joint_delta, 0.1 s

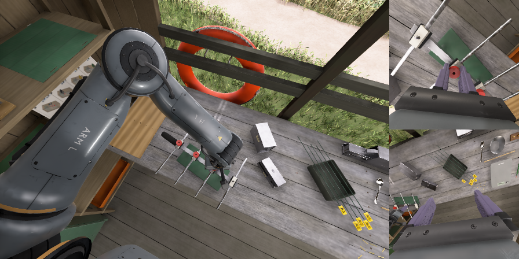R joints 137 12 130 63 68 62 26, 538 -525 488, 1 1 -100, -10 -100 -1, 94. L joints 108 -3 -134 106 -43 7 -143, 382 2 123, 0 0 -100, -39 92 0, 25. Torso joints 586. Base. Camera 217 25 798, 40 18 -90, 40 -91 0

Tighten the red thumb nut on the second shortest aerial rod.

R500499500501500499500500 L534472459508556515260491
